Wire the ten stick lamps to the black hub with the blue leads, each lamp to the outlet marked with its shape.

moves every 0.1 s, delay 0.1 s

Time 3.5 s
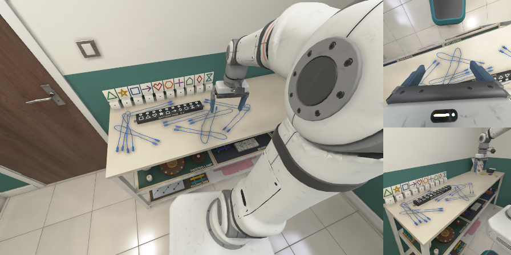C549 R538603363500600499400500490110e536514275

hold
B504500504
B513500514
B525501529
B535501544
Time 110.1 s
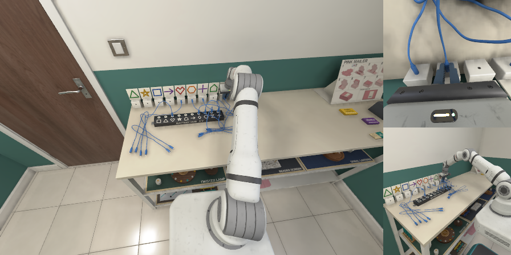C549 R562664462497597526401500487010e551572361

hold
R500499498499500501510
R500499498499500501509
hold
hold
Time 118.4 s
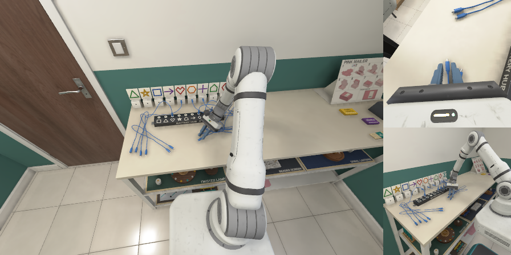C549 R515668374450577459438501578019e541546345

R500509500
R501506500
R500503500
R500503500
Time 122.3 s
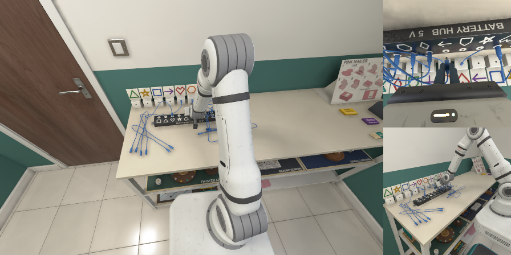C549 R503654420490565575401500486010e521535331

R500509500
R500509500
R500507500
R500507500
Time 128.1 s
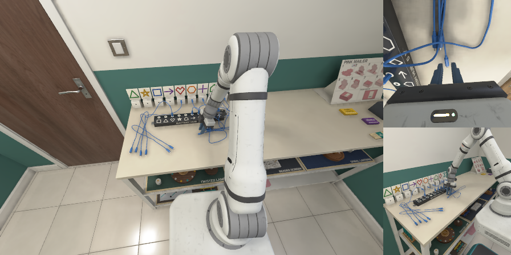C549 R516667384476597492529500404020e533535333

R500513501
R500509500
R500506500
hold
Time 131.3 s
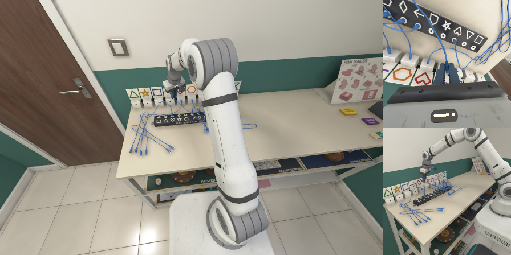C549 R472637426488597522412500452010e509543336

R483558521500524500500
R489556520500520500500
R494548520500516500500
R497529518501510500500
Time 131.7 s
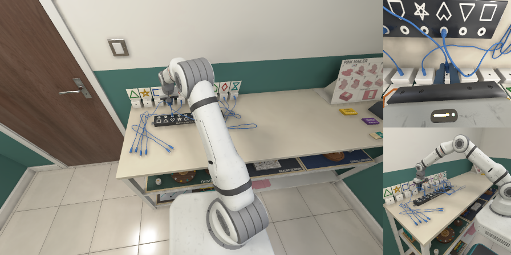C549 R465659435496597524402500481010e502559347

R498510514
R499499508
R500499503
hold
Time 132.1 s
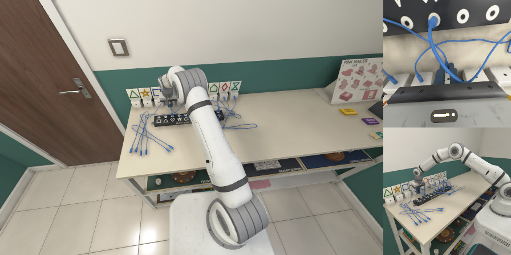C549 R464664440497597525401500487010e500564350

hold
hold
R501486500500502500500
R501472499500505500500
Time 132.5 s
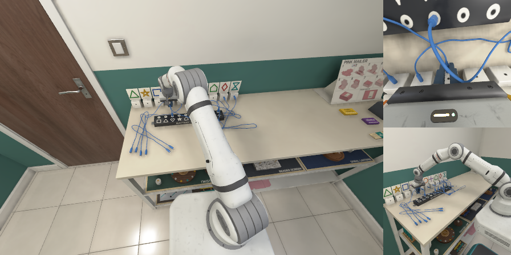C549 R464664440497597525401500487010e501563350

R502459495500514500500
R504458489500523500500
R506463482500530500500
R509471474500532500500
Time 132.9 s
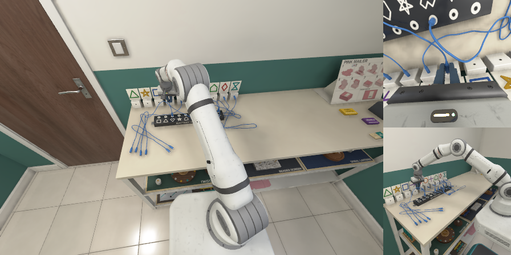C549 R465650438502597525400500505010e501557346

R513480467499532500500
R515485462499531500500
R516490458500531500500
R516494455500531500500
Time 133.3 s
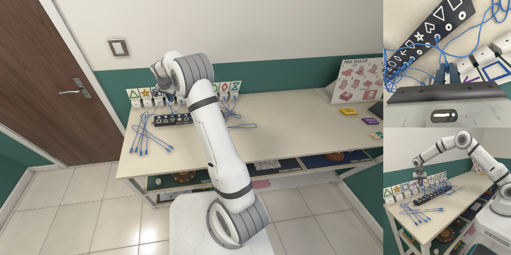C549 R471641424513597522414500551010e503544334

R517497454500531500500
R518500454499531500500
R517503454499531500500
R517506455499531500500
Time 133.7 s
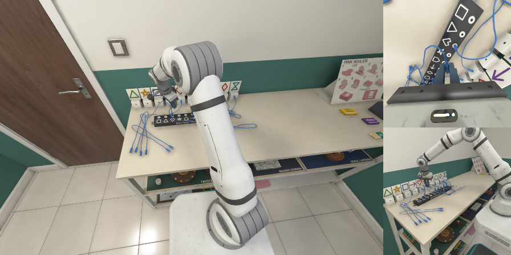C549 R477639408520597516439500579010e505537327

R516510458500531500500
R515514461500531500500
R513520465500532500500
R510526471499532500500
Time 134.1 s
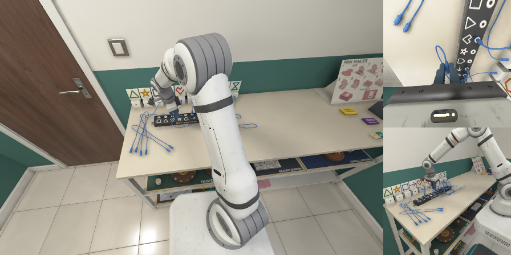C549 R484644389525597504483500599010e507532321

R508536479499531501500
R505543486500530501500
R503547492500525500500
R501545497500520500500
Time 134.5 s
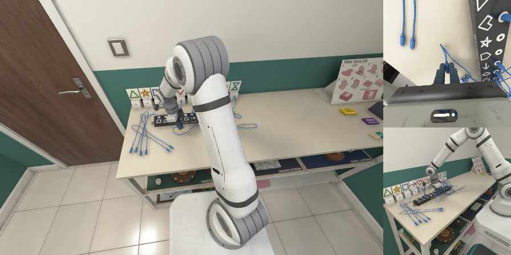C549 R487659381525597493526500597010e505538328

R500533499500511500500
R500519500
R500507499
hold
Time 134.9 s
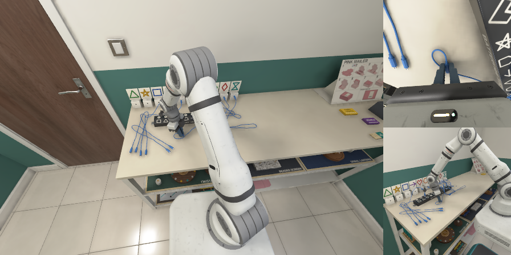C549 R487671381524597490538500592010e502543333

hold
hold
R500500500500500500510
R500500500500500500509
hold
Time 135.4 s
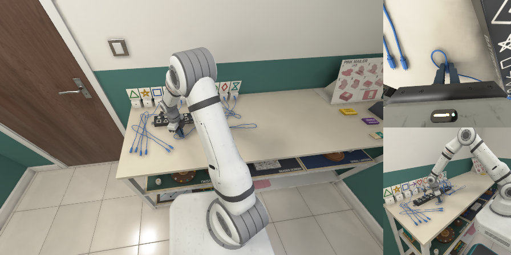C549 R487671381524597490538500592010e502543333

hold
R500498500
R500493500
R500486500
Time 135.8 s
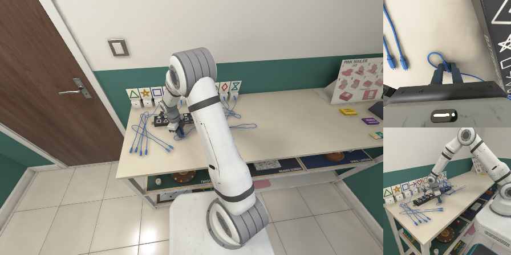C549 R487671380524597490538500592019e503543333

R500478500
R500474500
R500482500
R501496499
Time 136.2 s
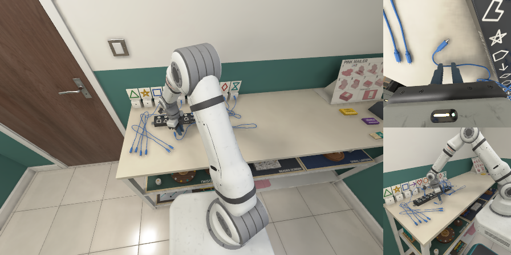C549 R487662381524597490538500592019e505538329

hold
hold
hold
R499490500500496500500
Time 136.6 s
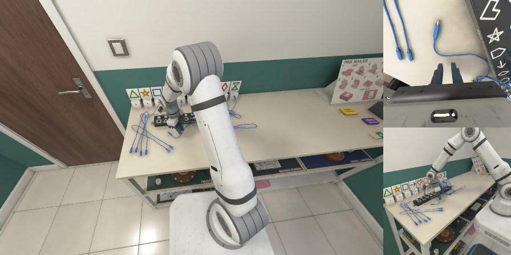C549 R487662380524597490538500592019e505539329

R498482501500490499500
R497480501500481500500
R496487500500473500500
R494492501500468500500
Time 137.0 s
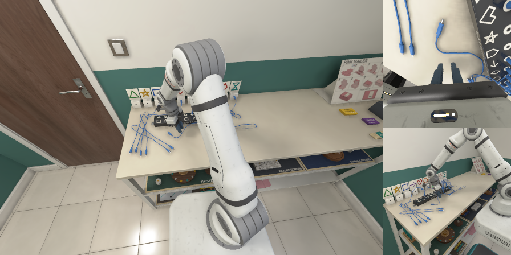C549 R486656381525597494521500598019e505535325

R493495501500466500500
R492496501500466500500
R492497502500466500500
R490498502500467500500
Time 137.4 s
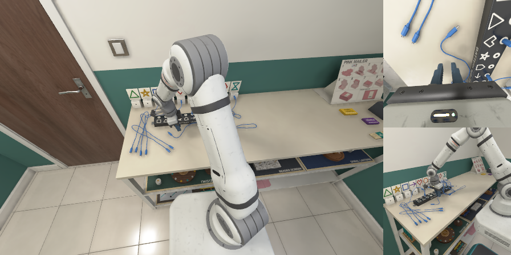C549 R484655381525597506474501597019e505533320

R490499501500467500500
R490499501500467500500
R490499502500467500500
R489499502500467500500
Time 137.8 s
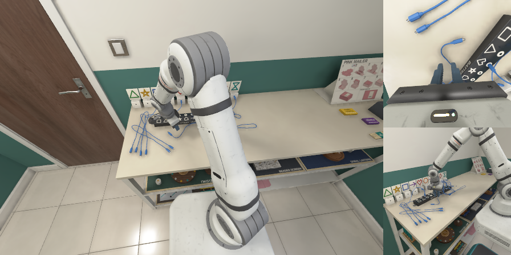C549 R479654382519597517434501575019e505531317

R489500501500466500500
R490500502500466500500
R490501502500466500500
R491502502500467500500
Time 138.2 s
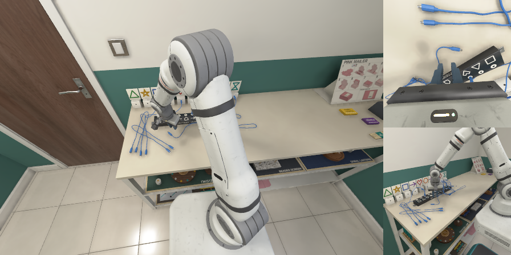C549 R475654383510597523407501536019e506530316

R491502501500467500500
R492502501500466500500
R492502501500466500500
R494504502500467500500
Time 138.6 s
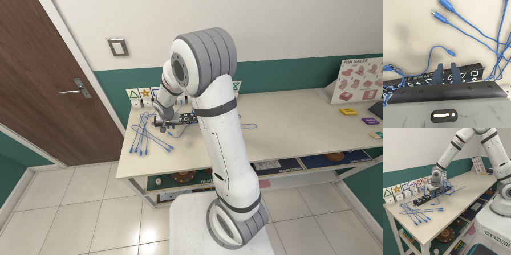C549 R472655383500597525400501497019e507529316

R495505501500468500500
R496507501500469500500
R497509500500470500500
R498513500500474500500
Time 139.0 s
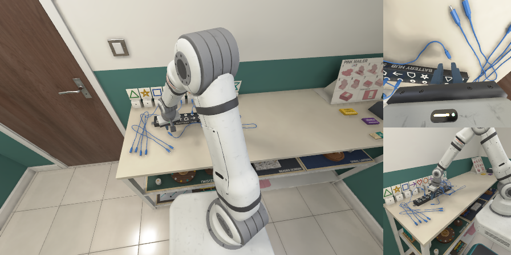C549 R470657384487597522414500449019e508530319

R499516500501478500500
R499512500501487500500
hold
R500500500500499500500
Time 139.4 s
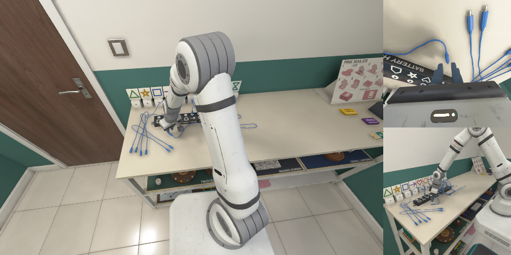C549 R469663384482597518429500430019e508532322

hold
hold
hold
R500504500
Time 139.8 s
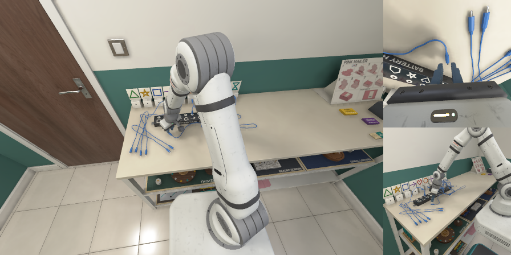C549 R469662384482597518429500429019e508533322

R500508500
R500514500
R500518500
R500517500
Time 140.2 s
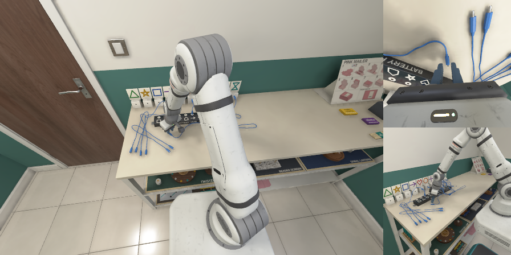C549 R469666384482597518429500429019e506535325

R500513500
R500509500
R501506500
R500503500
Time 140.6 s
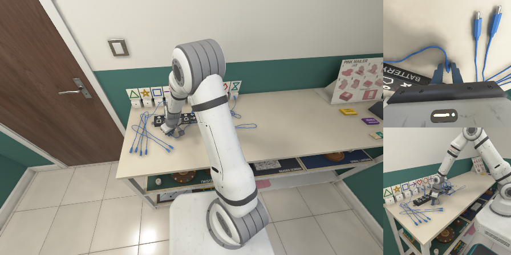C549 R469672384482597518429500429019e505537328

R500502500500499500481
hold
R500502500499500500500
hold
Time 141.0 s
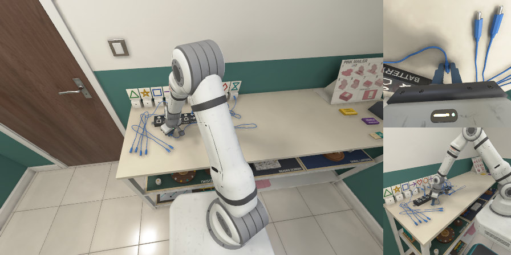C549 R469672384482597518430500429011e505537328

hold
R501502500
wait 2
R501487500
R501470500500501500500
